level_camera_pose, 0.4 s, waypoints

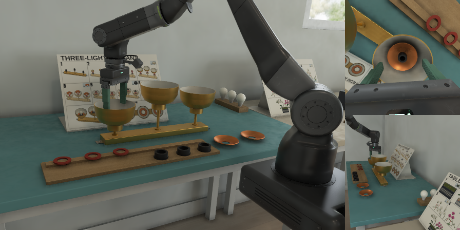R -178 280 1028, 0 100 0, -37 0 -93, 94. Base. Camera 416, 2 29 96, 100 -6 0
R456570507500600500463500407094 B500500500

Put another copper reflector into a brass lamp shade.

R466550504500600500461500408101
